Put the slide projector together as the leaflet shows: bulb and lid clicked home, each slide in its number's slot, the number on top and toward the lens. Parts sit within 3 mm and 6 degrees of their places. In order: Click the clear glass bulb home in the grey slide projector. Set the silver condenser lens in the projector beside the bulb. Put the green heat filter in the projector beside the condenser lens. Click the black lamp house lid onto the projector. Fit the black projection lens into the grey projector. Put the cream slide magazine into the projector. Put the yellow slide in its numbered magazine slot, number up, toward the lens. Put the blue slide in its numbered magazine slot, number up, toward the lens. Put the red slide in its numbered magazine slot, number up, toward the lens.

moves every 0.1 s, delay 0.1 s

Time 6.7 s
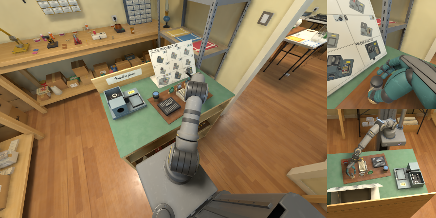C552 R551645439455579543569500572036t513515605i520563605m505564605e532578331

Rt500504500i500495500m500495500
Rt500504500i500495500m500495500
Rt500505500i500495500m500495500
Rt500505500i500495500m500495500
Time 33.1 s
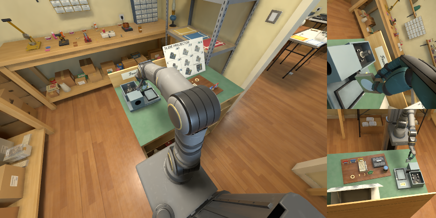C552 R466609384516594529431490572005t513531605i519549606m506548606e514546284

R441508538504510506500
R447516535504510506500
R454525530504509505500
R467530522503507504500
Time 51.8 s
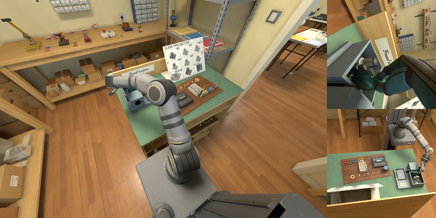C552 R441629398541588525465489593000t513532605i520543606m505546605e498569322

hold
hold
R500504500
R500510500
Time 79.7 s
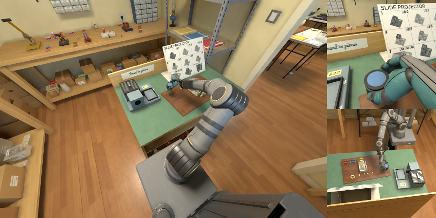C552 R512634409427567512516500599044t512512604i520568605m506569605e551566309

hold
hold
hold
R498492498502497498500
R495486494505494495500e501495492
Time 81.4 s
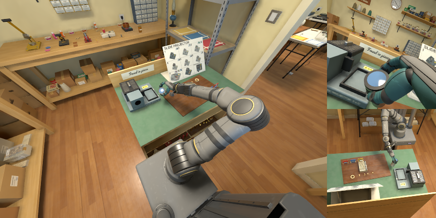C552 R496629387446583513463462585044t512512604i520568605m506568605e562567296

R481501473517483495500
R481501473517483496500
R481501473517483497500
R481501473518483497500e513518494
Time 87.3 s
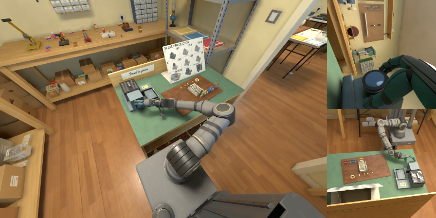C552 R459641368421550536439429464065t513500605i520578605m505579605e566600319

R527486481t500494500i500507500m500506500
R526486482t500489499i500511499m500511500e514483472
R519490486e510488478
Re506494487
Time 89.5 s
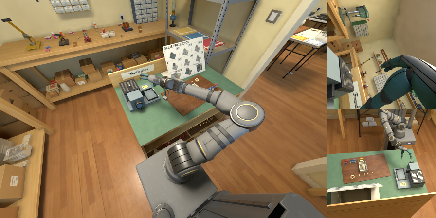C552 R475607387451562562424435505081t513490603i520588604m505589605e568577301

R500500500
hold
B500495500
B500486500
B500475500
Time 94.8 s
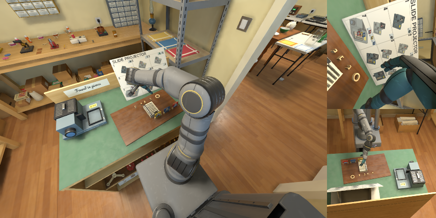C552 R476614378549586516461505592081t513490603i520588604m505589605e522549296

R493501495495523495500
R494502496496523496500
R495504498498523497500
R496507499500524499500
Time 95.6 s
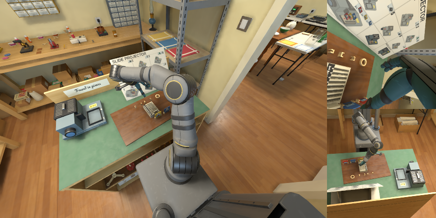C552 R472617376551584483516509598081t513490603i520588604m505589605e512559315

R498515506507523505500
R499516506508523505500
R498516506508522505500
R499516506508522505500
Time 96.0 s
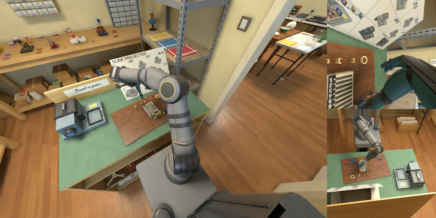C552 R471623378541588478542503591081t513490603i520588604m505589605e508564320

R498515506507522505500
R499516506507522505500
R499518505507522504500e492516512
R500520503507523505500e494516512
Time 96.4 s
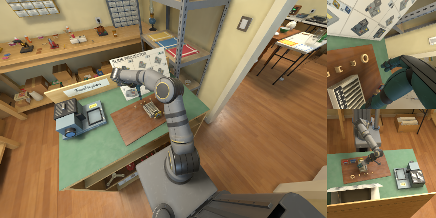C552 R470628379530592476564499577081t513490603i520588604m505589605e504568323

R502523501505522505500
R504526497502519505500
R504523496500513503500
R503514497500507502500
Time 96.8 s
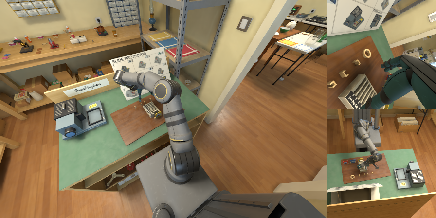C552 R470636379519595475581499559081t513490603i520588604m505589605e503573327

hold
R501501500
hold
hold
hold
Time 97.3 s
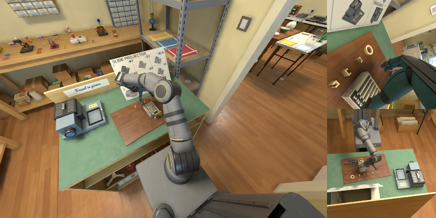C552 R471639379517595475583500555081t513490603i520588604m505589605e503574328

hold
R501499500
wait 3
R502508497
R503516494500499500500
R504521493
R503520494
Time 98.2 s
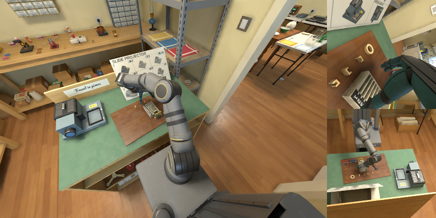C552 R471641378517595475583500556081t513490603i520588604m505589605e504574328

R503518495
R503517495
R503516495e504504504
R503514496
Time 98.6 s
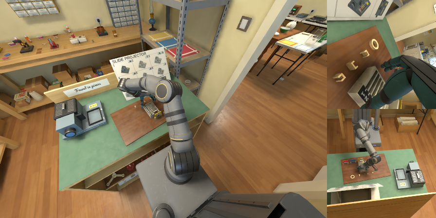C552 R472648376517595475583500556081t513490603i520588604m505589605e504575329

R502510497
hold
hold
Rt500507501i500494501m500497500
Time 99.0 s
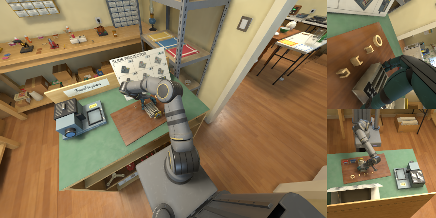C552 R473652375517595475583500556081t513490603i520588604m505589605e505576330

Rt500509501i500492501m500495500
Rt500508501
Rt500506500i500495500m500495500
Rt500501500i500501500m500495500
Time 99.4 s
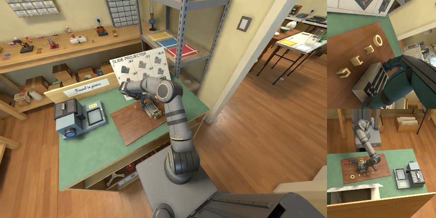C552 R473652375517595475583500556074t513497604i520582605m505585605e505576330

Ri500501500m500495500
Rm500495500
Rt500508501i500495501m500498500
Rt500515501i500492501m500496500
Rt500520501i500491501m500494500
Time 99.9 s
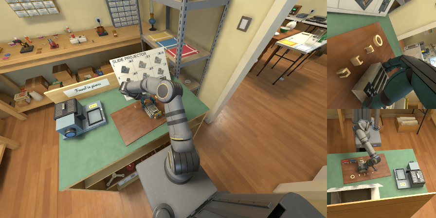C552 R473652375517595475583500556071t513498604i520581605m505581605e505576330

R501499500m500493500
R501494500i499491501
R501488500
R500480500m500492500
R500476500
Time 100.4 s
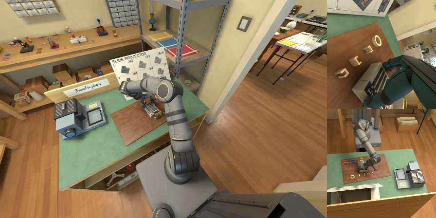C552 R473650375517595475583500556069t513500605i520581605m505581605e505575329

R500474501
R500477501
R500484500
hold
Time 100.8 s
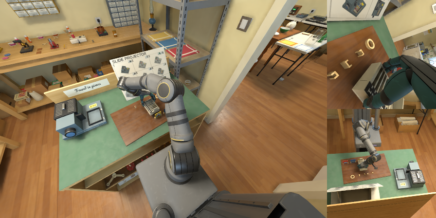C552 R473643375517595475583500556069t513499605i520581605m505581605e506572327

hold
hold
R498492500500495500500
R495486498500490500500
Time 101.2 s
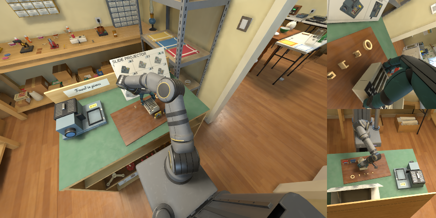C552 R473641375517595475583500556069t513499605i520581605m505581605e506571326

R488485496500484500500e502491493
R482491493500480500500e500492493
R477495492500477500500e499494494
R475497491501476500500
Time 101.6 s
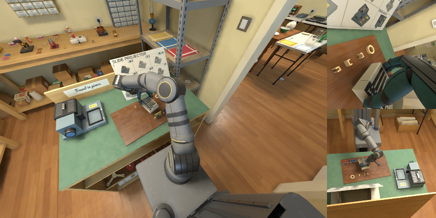C552 R469637373522595478571500571069t513499605i520581605m505581605e506568324

R475497491501476500500
R475498491501476500500
R476498491500476500500
R476498491500477500500
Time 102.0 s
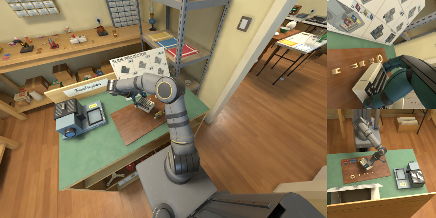C552 R460636370527595486548499588069t513499605i520581605m505581605e505566322

R476497491501477501500
R476498491501476501500e501495496
R476498491501476501500e502496496
R476498491500476500500e502497497
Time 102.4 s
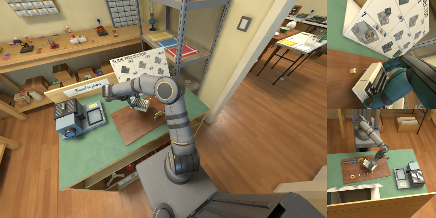C552 R452635368529596495522498598069t513500605i520581605m505581605e505564319

R476498491500476500500e502497496
R476497491500476500500e502496497
R477497491500476501500e503496497
R477498491501477501500e503497497
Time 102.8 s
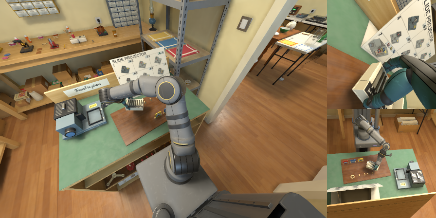C552 R444635365530595504493498600069t513500605i520581605m505581605e505563318

R477498491501477501500e503498498
R477498491500476501500
R476497492500476501500
R477498492500476501500
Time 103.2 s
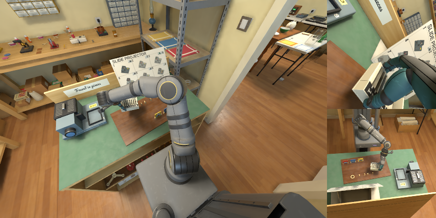C552 R435634362527596512466498594069t513500605i520581605m505581605e506562318

R477498491500476501500
R477498491500476501500
R477497492500476501500
R477497492501476501500t501517500m499492500e503505507
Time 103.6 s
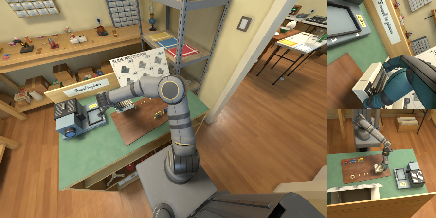C552 R427634359521596519441497581069t513500605i520581605m505581605e507562318

R477497492501476501500
R477498492500477501500
R477498492500477501500
R477498492500477501500
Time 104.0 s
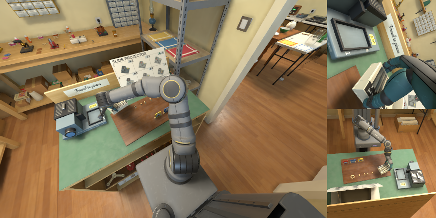C552 R419633356515596525421496561069t513500604i520581605m505581605e508564320

R477497492500476501500
R478497492500476501500
R478497492500476501500e500518516
R478498492500476501500
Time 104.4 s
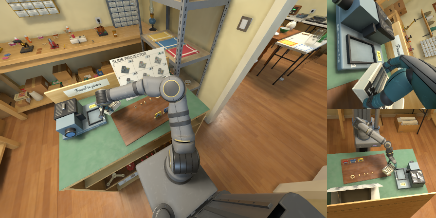C552 R411633354507596528407496537069t513500604i520581605m505581605e508567324

R477498493500476501500
R477498493499476501500
R477497492499476501500
R478498492499476501500
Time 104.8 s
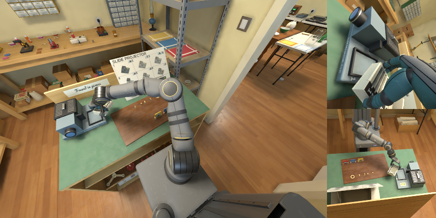C552 R402632351498596528401495510069t513500604i520581605m505581605e507574329

R477497492500476501500
R478498493500476501500
R477498493500476501500
R478499493500477501500
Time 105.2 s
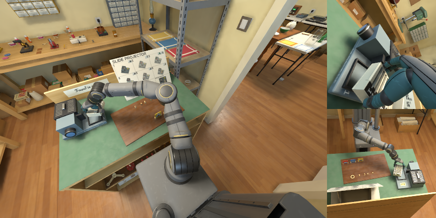C552 R394631348490596525402494481069t513500604i520581605m505581605e503584334

R481504494500478501500
R485510496500481501500t499516500i500491501m500492500
R492517498500485501500e487527503
R496520499501490501500e493522503
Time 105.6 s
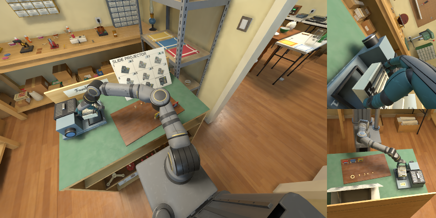C552 R387633346483596521410494458069t513499604i520581605m505581605e495593335

R500516500501494500500e498514502
hold
hold
hold
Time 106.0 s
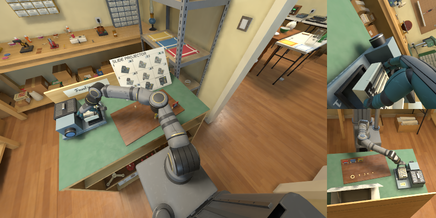C552 R387638346482596521413494451069t512499604i520581605m505581605e494599336

R503498500499500500500
R504498500498499500500
R504502500
R503507500
R502510500
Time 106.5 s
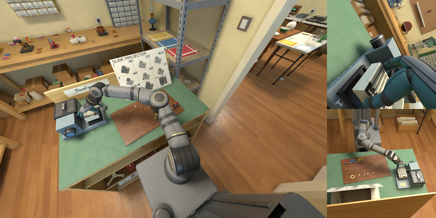C552 R388639346481596519413493450069t512499604i520581605m505581605e494599336

R502510501
R503507502t501517501
R504504503500500499500
R503502502501499496500
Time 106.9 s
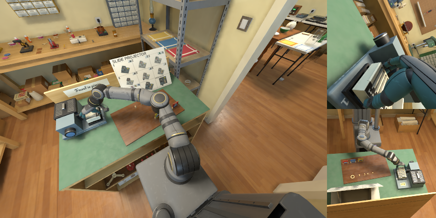C552 R388642346481596519413493450069t512499604i520581605m505581605e495600336

R500501500503499494500
R498501501503499494500
R497500503503500497500
R497501503503500500500
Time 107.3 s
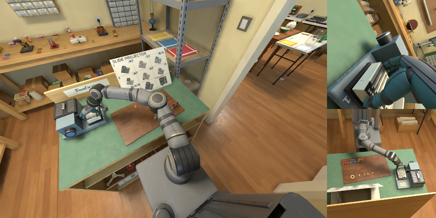C552 R388643346487597521414499449069t513500605i520581605m505582605e492599335

R499503501505500502500
R501505499506500503500
R502505499506500504500
R502504498504500503500
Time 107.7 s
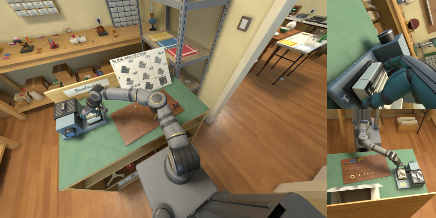C552 R388644346485595526414501449069t514500605i520581605m505581605e492599335

R502503498
hold
hold
hold
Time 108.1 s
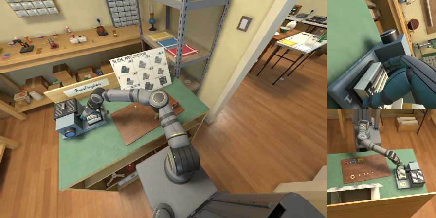C552 R388645346483594529414500449069t514500605i520581605m505581605e494598336

R501501500
R501502500
R501503500
hold
hold
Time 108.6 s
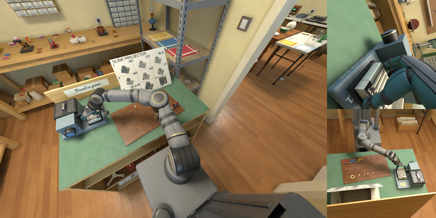C552 R388646346483594529414500449069t514500605i520581605m505581605e494599336

Rt499516500i500490501m500492500
hold
Rt499512500i500492501m500494500
Rt500504500i500498500m500498500
Rt500499500i500501500m500501500
Ri500502500m500501500
Rt500498500i500502500m500502500
Rt500498500i500502500m500502500
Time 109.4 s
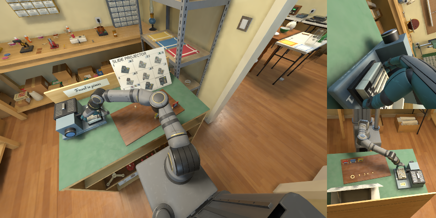C552 R388646346483594529414500449073t513498604i520583605m505583605e494599336

Rt500496500i500503500m500504500
Ri500502500m500503500
Rt500497500m500501500
hold
R501498500
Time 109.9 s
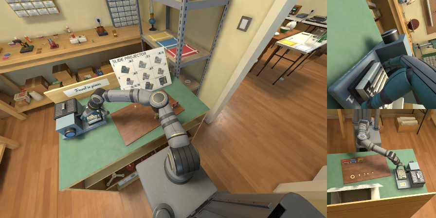C552 R388646346483594529414500449081t513493604i520587605m505587605e494599336

R502491499
R503481497
R504470494e504488499
R505463492t499504500i500496500m500498500e505485498
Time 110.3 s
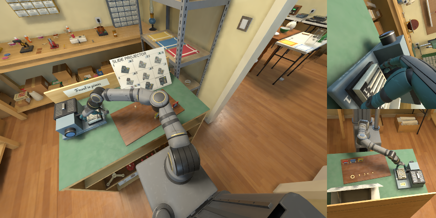C552 R388642345483594529414500449081t513493604i520586605m505586605e495597336

R505463492t499509500i500490500m500492500
R505467494t499512500i500487500m500488500
R503478496t500511500i500488500m500488500
Rt500512500i500487500m500488500
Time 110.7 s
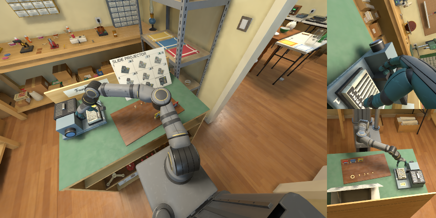C552 R390631343483594529414500449061t512503605i520575605m505577605e496592335

Rt500513500i500487500m500488500
Rt500512500i500488500m500488500
Rt500511500i500489500m500488500
Rt500509500i500495500m500495500
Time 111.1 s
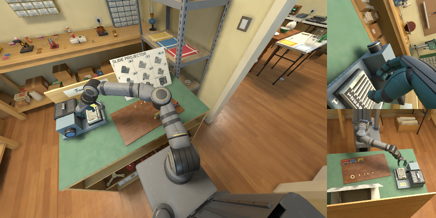C552 R390629342483594529414500449033t512516605i520560605m505563605e496591335

Rt500503500i500496500m500494500
Rt500504500
R502499500500501500500t501507498i499495499m500495498
R508495501498503499500t500503499i500498500m500498499
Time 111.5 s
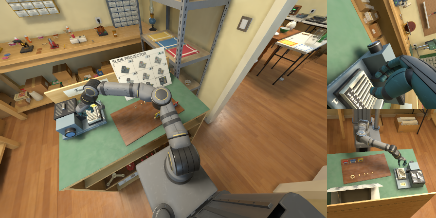C552 R390629342483594529414500449020t512523605i520555605m505556606e496591335

R517491503496507499500t501500500i500501500
R530491507492512498500t500498501i500502501m500501501
R542495510490516497500i500501500e539488505
R550498511488519496500e545490505
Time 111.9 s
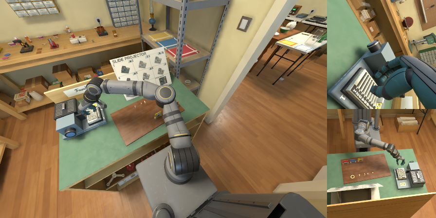C552 R396627343487596525409499458018t513524604i520555605m505555605e501589335

R553500511487520496500
R553500511487520497500
R553501511487519497500
R553501512487519498500
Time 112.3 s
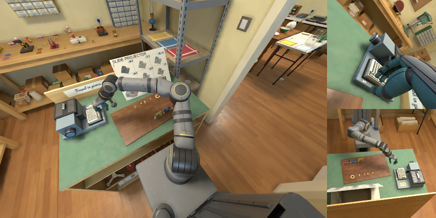C552 R414627347495599513402498480018t513524605i520554605m505555605e517585336

R553501512487519498500e547497491
R553501512487520499500e548500489
R554501511486519500500
R554501511486520501500
